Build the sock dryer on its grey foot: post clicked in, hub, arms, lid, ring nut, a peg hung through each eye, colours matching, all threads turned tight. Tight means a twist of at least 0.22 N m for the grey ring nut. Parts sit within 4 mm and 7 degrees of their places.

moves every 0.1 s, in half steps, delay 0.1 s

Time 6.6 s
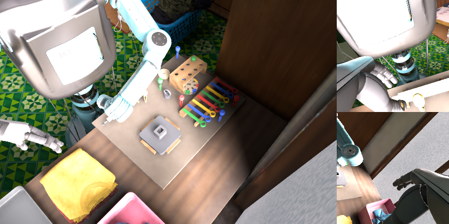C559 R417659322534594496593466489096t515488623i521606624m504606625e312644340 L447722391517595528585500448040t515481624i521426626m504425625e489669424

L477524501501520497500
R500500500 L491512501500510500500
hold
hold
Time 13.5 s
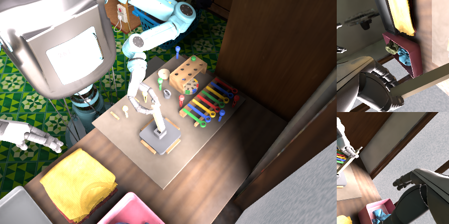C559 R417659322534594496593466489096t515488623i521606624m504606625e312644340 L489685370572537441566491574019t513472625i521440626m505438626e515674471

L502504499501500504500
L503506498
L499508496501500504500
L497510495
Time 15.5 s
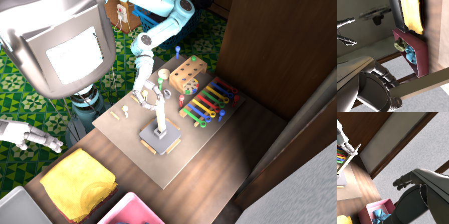C559 R417660322534594496593466489096t515488623i521606624m504606625e312644340 L493686373567538436567507574018t509473624i521441625m504438625e515676482

L491488489505496497500
L482496483506494494500t504478493m500506497
L482502481506492494500
L484502484506494494500e494502458
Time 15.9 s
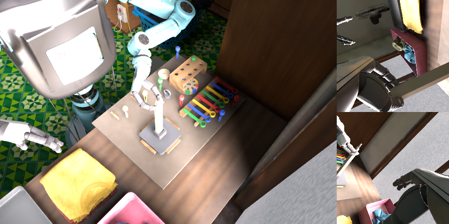C559 R417659322534594496593466489096t515488623i521606624m504606625e312644340 L491684371569539440565503576019t512473624i521440625m504438625e515676476

L492502491e498498475
Lt503478494e499498491
L500500500
hold
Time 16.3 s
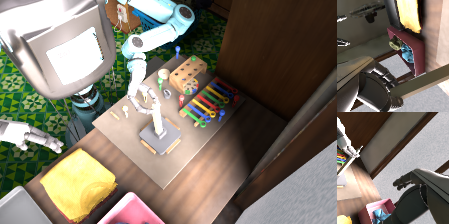C559 R417660322534594496593466489096t515488623i521606624m504606625e312644340 L489685369572539443562500578019t511473624i521440625m504438625e514676470

L498500501502500499500
L498502501507500496500
L498502501512502492500t502478493
L500502500510502493500
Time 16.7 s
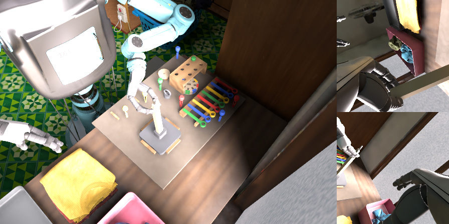C559 R417659322534594496593466489096t515488623i521606624m504606625e312644340 L489685369573539443562497578019t511473624i521440625m504438625e514676470

L500500500
hold
hold
L498500497
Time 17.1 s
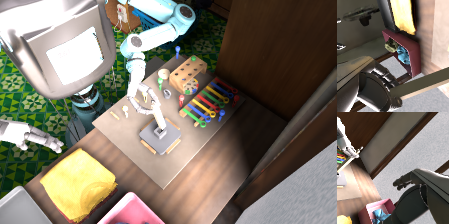C559 R417659322534594496593466489096t515488623i521606624m504606625e312644340 L489685369573540444563492577018t509472624i521440625m504437625e515674468

L495500496
L493502493
L492502491
L492502491
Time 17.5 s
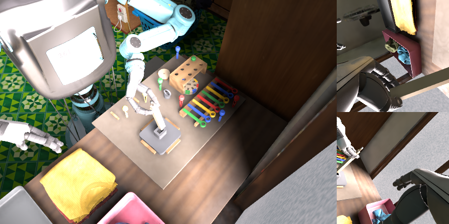C559 R417659322534594496593466489096t515488623i521606624m504606625e312644340 L488685369573539444563492577018t509472624i521440625m504437625e514675467

L494502494
hold
hold
hold
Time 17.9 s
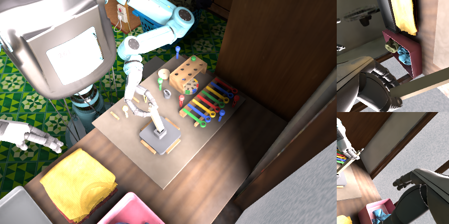C559 R417659322534594496593466489096t515488623i521606624m504606625e312644340 L487686367573539444563492577018t509472624i521440625m504437625e513675465

L498504497500498500500
L497506495500496500500
L496506493
L494506494
L496506498498500501500
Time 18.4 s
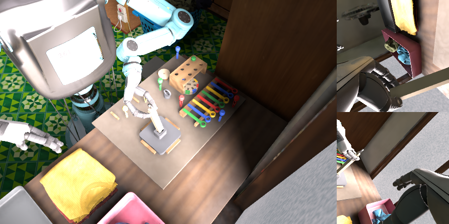C559 R417660322534594496593466489096t515488623i521606624m504606625e312644340 L486687366574539446562492578018t509472624i521440625m504437625e513676464

L500502500497500502500
L510498508493500507500
L516498516488500511500
L520500523486500512500
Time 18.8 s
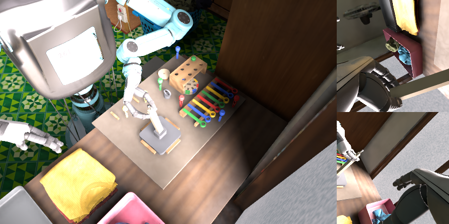C559 R417660322534594496593466489096t515488623i521606624m504606625e312644340 L487687366573540445562496579018t509472624i521441625m504437625e512678465

L521498524486500512500
L523502523487500513500
L519504521489500509500
L512508514493500504500
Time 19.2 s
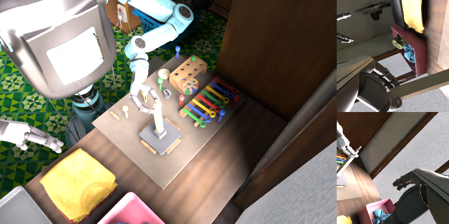C559 R417659322534594496593466489096t515488623i521606624m504606625e312644340 L491687371569541441561509578018t509472624i521441625m504437625e513679477

L506508506
hold
hold
hold
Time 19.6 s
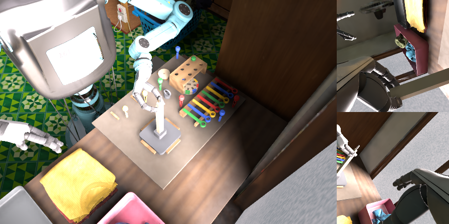C559 R417660322534594496593466489096t515488623i521606624m504606625e312644340 L492689373569540439561513578018t509472624i521441625m504437625e513680481

L500510500498498501500t505467487i499522491m500512496
L500520500499496503500t509454476i498531484m500517493
L499524503t509453475i496531483
L499522503500498500500m501517492
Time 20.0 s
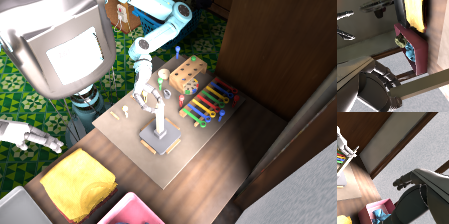C559 R417660322534594496593466489096t515488623i521606624m504606625e312644340 L492691373569541440560514579017t509472624i524442625m504438625e512682481

L500522500
L500520500i497531483
L500518500
L500518500
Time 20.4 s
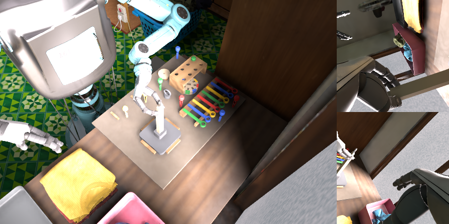C559 R417660322534594496593466489096t515488623i521606624m504606625e312644340 L492695373569541440559515579017t509471624i522441625m505438626e510684482

L501522502e499502503
L501528502
L504532502
L504536502t515454475
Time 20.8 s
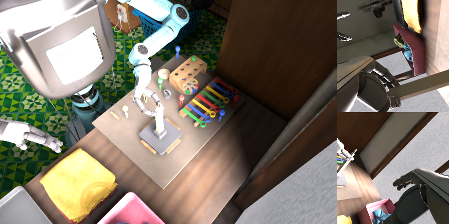C559 R417659322534594496593466489096t515488623i521606624m504606625e312644340 L492696373570539439560516579016t506471623i521441625m505437626e510685483

L500534500
L500534500
L503528501
L503520501
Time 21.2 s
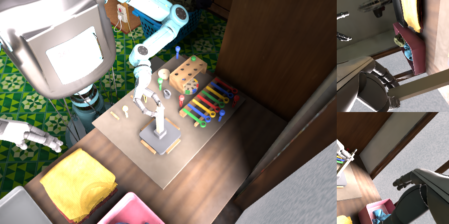C559 R417659322534594496593466489096t515488623i521606624m504606625e312644340 L492697373570538439560516579016t505471623i520441625m505438625e509686483

L502512499
L500504500
R502500499 L500498500
L500494500
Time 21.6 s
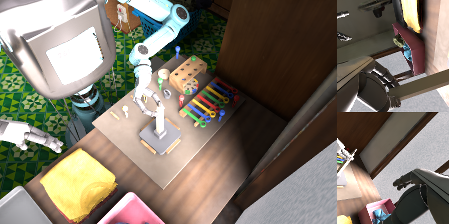C559 R417660322534594496593466489096t515488623i521606624m504606625e312644340 L492696373570540440559515579017t507471624i521441625m506438625e510685483

hold
L500496500
hold
hold
L500494500
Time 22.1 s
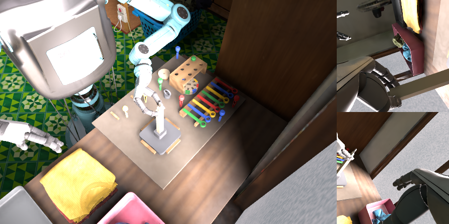C559 R417659322534594496593466489096t515488623i521606624m504606625e312644340 L493696373569541441559514579017t508471624i521441625m506438625e511684482

L500490500
Lt511453475
hold
hold
L498498501t505474491i499517493m499509496
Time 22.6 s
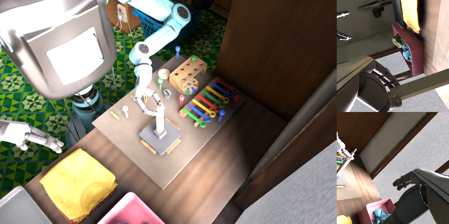C559 R418660322534594496593466489096t515488623i521606624m504606625e312644340 L493696373569541441559514579017t509472624i521441625m506438625e511684482

L498502501t500501500i500501500m500501500
Li500499500m500499500
Lt500501500i499498500m500498500
L500504500i499498500m500498500
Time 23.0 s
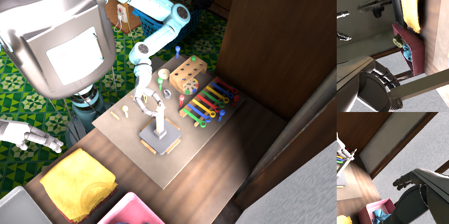C559 R417659322534594496593466489096t515488623i521606624m504606625e312644340 L493695373569540440559515579021t509475624i522440626m506437626e511684482

Lt500501500i500498500m500497500
L498504501t503506500i500491500m500492500
L497502502t505507500i500489500m499492500
L489496509t505504500m499495500
L481490518t503500500m499498500
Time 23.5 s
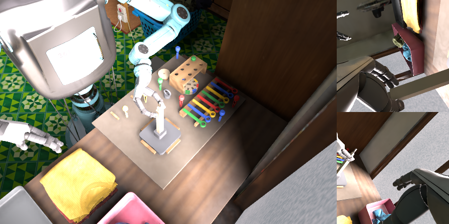C559 R417660322534594496593466489096t515488623i521606624m504606625e312644340 L492696373570540441559514579034t512479624i521431626m506429626e511684482

L470484527
L467484534501496502500t501498500
L482502534502484503500m499500500
L502526532504470507500t501497500i500504500m499504500e478530496
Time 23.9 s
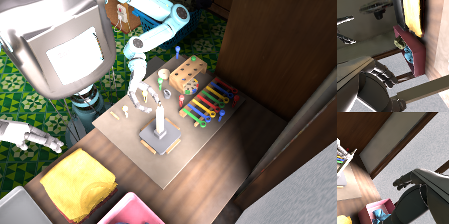C559 R417660322534594496593466489096t515488623i521606624m504606625e312644340 L487693379570541441559514580037t514479624i521427626m505427626e510685483

L525544534508450512500t500495500i500506499m500506499e464544483
L542554537509430518500i500507499m500506499e452556467
L552552538507418524500t500496500i500505500m500505500e445560453
L556542537503410527500t500496500e443550444
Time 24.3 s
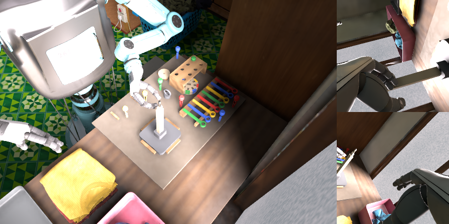C559 R417660322534594496593466489096t515488623i521606624m504606625e312644340 L491701387581550470527514595027t515475624i521433625m504433625e503694480

L559534538501408526500t501496500i500501500m500501500
L559524538496408527500t501486496i499508497m500505498e439538445
L560518539491408526500t500498500i500502500m500501500e416548450
L561514541487406523500t499503501i500498501m500499501e405544451
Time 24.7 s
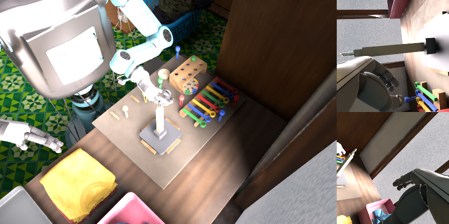C559 R417660322534594496593466489096t515488623i521606624m504606625e312644340 L503709397572566521461513591016t516468624i521438625m504436625e491703469

L564510546483406521500m500498501e404532446
L565506548479408516500e413518438
L567504554479408512500t500501500e428502432
L568502558477408508500e450488432
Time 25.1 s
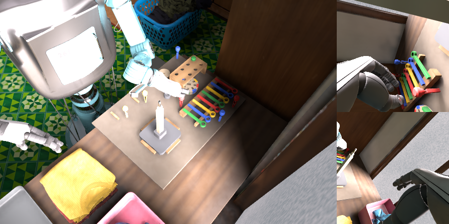C559 R417660322534594496593466489096t515488623i521606624m504606625e312644340 L515712408534580549411511544020t515470624i521436625m504436625e472710457

L569500564475410502500e476478439
L570500569474412498500e499472448
L564508568478422496500e514476467
L554518563484438494500e520484487
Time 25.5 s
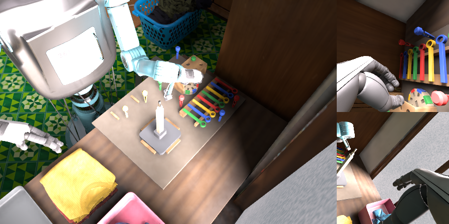C559 R417660322534594496593466489096t515488623i521606624m504606625e312644340 L527712421498590545403509478020t515471624i521436625m504436625e466706444

L534524544490458492500e514496500
L516524523494476494500e506502506
L504516509
hold
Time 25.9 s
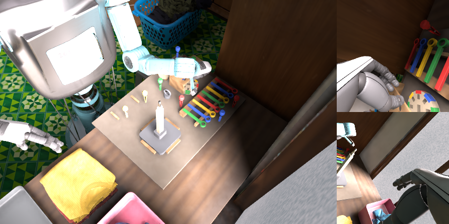C559 R417660322534594496593466489096t515488623i521606624m504606625e312644340 L534717430488593534416509446020t515471624i521436625m504436625e469705443

hold
L502500499500500500500
hold
hold
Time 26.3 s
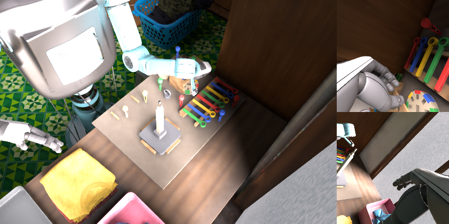C559 R417660322534594496593466489096t515488623i521606624m504606625e312644340 L534718430488593534417509445020t515471624i521436625m504436625e469705443

Lt501500500i500499500
Lt515494500i501487501m500495502
Lt538478492i502463498m499472505
Lt548459477i504440486m500441497
Lt534447462i504440473m500431483
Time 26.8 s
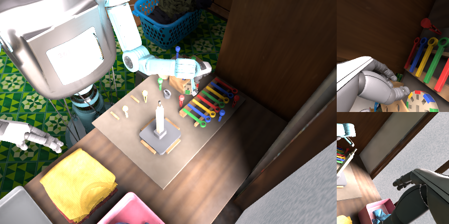C559 R417660322534594496593466489096t515488623i521606624m504606625e312644340 L534718430488593534417509445030t543458621i523409626m504417630e469705443

Lt503445457i503463477m501445474
Lt490465471m501474483
Lt491487490i501494494m500490491
Lt498502503i497507507m500503502
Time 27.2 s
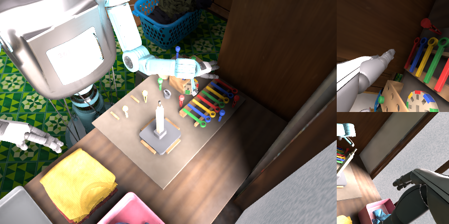C559 R417660322534594496593466489096t515488623i521606624m504606625e312644340 L534718430488593534417509445028t561399575i526360601m504352608e469705443

Lt497514510i491537524m499537518
Lt488527513i491570527m500586506
Lt476539506i496578514m502591469
Lt469541495i499552501m503559453
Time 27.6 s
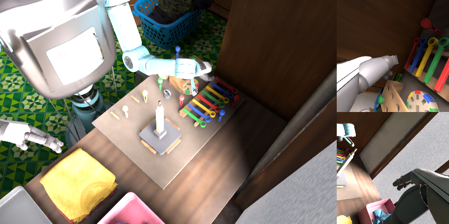C559 R417660322534594496593466489096t515488623i521606624m504606625e312644340 L534718430488593534417509445000t551418588i517412628m504419622e469705443

Li500523497
Lt488515496i499505499
Lt495504498i500502499m500501494
L500502500t498502499i500503499
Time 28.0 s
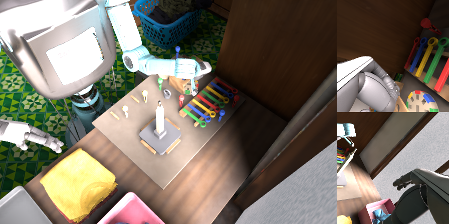C559 R417660322534594496593466489096t515488623i521606624m504606625e312644340 L534718430488593534417509445000t525453582i516447626m506456578e469705443

L501514504i501504499e501506512
L501530509t498502499e504512524
L502548513500498500500e506518537
L501560516e504520543
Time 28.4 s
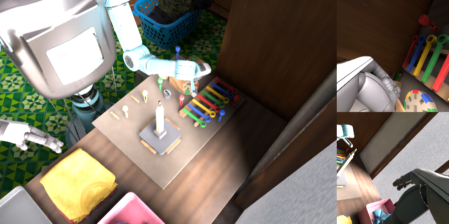C559 R417660322534594496593466489096t515488623i521606624m504606625e312644340 L535722432488593534417509445000t522455581i517451625m506456575e469706446

L499556517t499500500e504520543
L496542515e504516535
L495530511e499510524
L499524506
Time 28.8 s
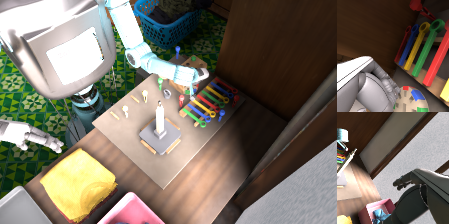C559 R417660322534594496593466489096t515488623i521606624m504606625e312644340 L534733435488593534417509445000t521456580i517452625m506456575e470710454

L501522504
L501518502
L506510498
L511506498
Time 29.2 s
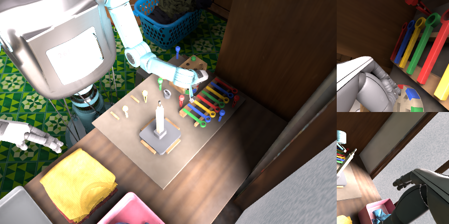C559 R417660322534594496593466489096t515488623i521606624m504606625e312644340 L534736435488593533417509445000t521456581i518454624m506456575e469711456

L517504496
L521504496i499496501
L523502494
L521502496
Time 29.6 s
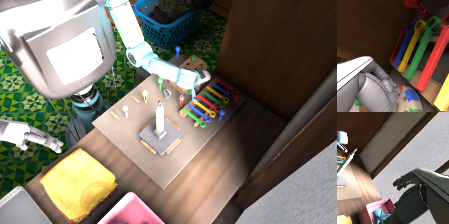C559 R417660322534594496593466489096t515488623i521606624m504606625e312644340 L537737435487593533417509445000t521456580i518455624m506456575e471710455

L519502497
L517502496
hold
L504500499i499495502
